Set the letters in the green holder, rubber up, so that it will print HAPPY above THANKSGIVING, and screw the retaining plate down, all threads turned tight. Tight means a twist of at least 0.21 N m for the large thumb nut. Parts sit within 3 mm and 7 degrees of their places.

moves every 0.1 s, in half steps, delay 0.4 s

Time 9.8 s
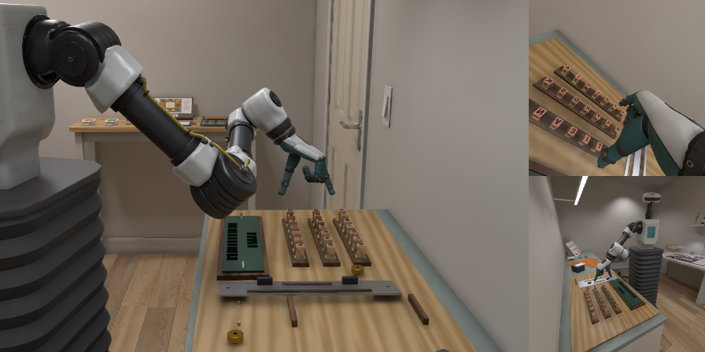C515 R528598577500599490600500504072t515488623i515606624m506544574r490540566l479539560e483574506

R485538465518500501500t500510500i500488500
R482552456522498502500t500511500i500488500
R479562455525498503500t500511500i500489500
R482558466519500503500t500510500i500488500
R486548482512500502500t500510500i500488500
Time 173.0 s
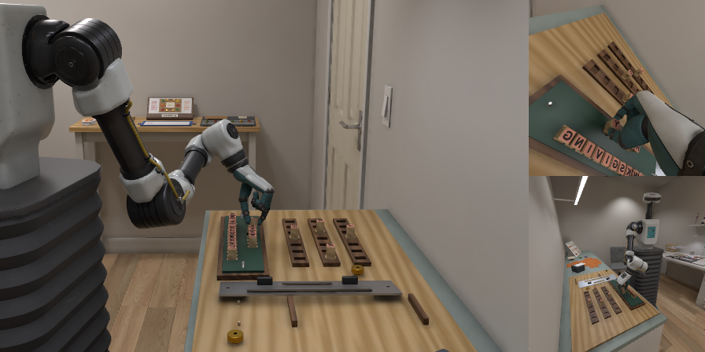C515 R497622593491598484599510505005t515533624i515561626m507545563r490543556l478542551e447592525

R497510497
hold
R497498499
hold
hold
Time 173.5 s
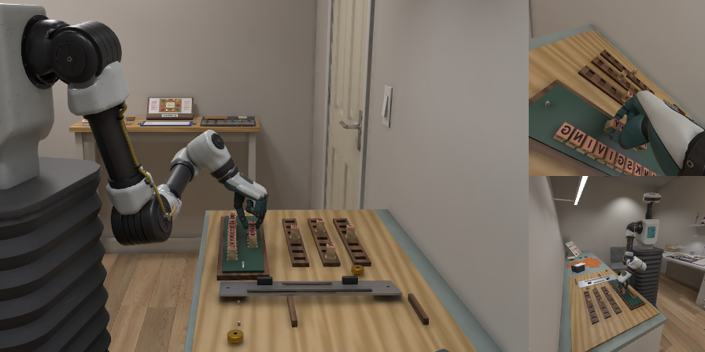C515 R495624591501600500600499505005t515533624i515561626m507545563r490543556l478542551e443595516

Rt500506498i501493498
R498500501t500499500i500499500
R498498501t500498500i500502500
R497494499t500497500i499504500
R497482499t500495500i499506500m500500502r500499502l500499501
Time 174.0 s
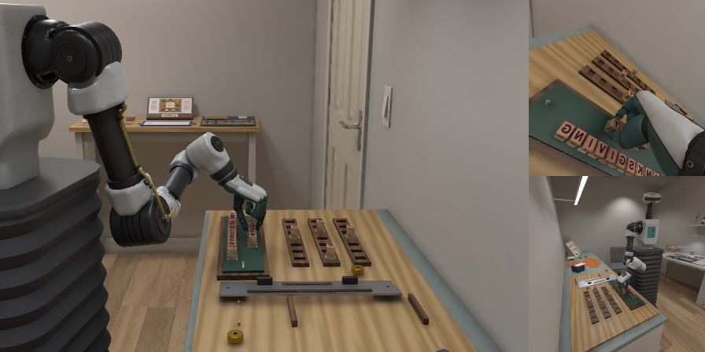C515 R495625591501600501600499505005t515533624i515561626m507545563r490543556l478542551e443595515

R499468498i500505500m500500504r500497503l501497503
R498444501i500502500m500499504r500498506l501498505
R498426501m499499507r500499504
R498414501l500500502
R498418501m499501504r500500502l500500502
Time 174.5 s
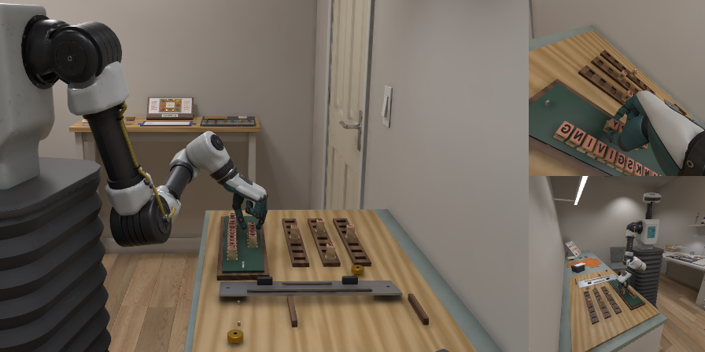C515 R495622591501600500600499505014t515527624i515567626m507545565r490542558l478540552e443595516

R498446501m500500502
R497476499m500500502r500500502
Rr500500502l500500502
Rm500500502r500500502
Rr500500502
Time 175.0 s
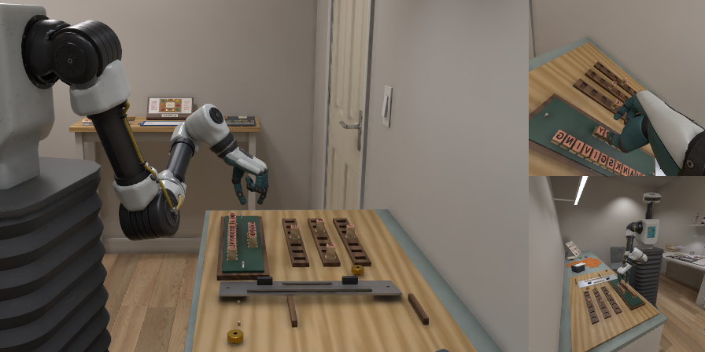C515 R495605591502600501600498505014t515526624i515568626m506544572r490541563l478539557e447593521

R498498501t500499500i500502500m500500502l501500501
Rt500491502i500511502m499501512r500500503l501500502
Rt500477502i501521502m498509532r499502527l501498514
Rt500468499i505530499m498538546r496527551l499510538
Rt500472497i504524497m498559536r497555550l494542546
Ri505516496m500551516r498557526l492562527
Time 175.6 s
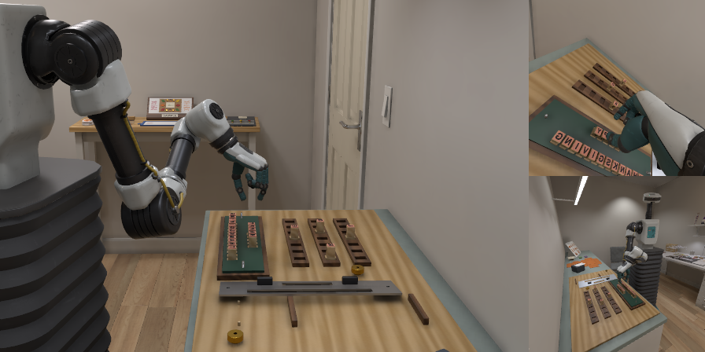C515 R496605591501600500600499505018t515524625i515572627m506543578r490540566l479539560e447593521

Rt500493498m501524501r501534506l494551504
Rm500509499r501516498l499523495
Ri500503499r500510498l500508496
Rl500505497
B496498499
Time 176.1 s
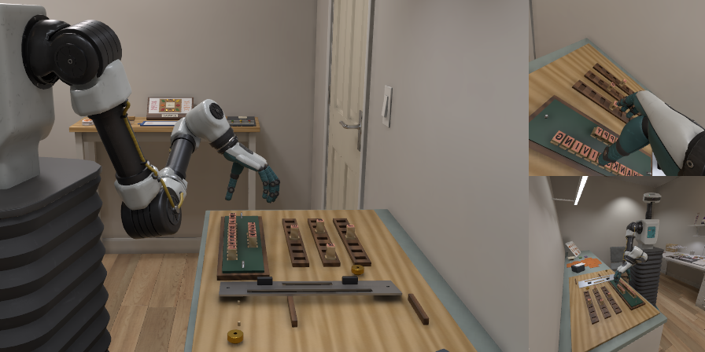C515 R496605591501600500600499505096t515489623i521603625m504603625r487597623l472595607e447593521

B487495496
B477492493
B468489491
B460486489
B453484487
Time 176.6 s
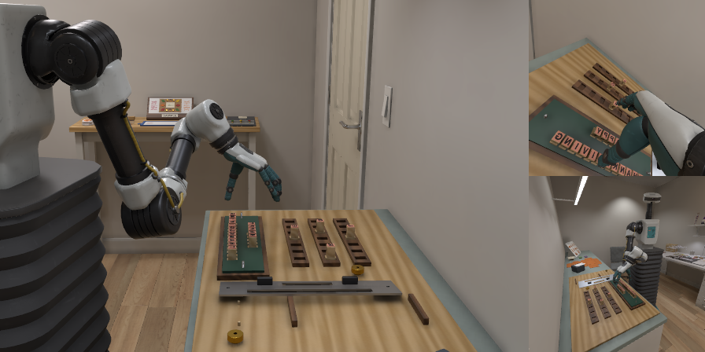C515 R496605589501600500600499504096t515488623i521604625m504606625r487607621l472602603e448593519

B449483485
B447482485
B448482485
B450483485
B455484486
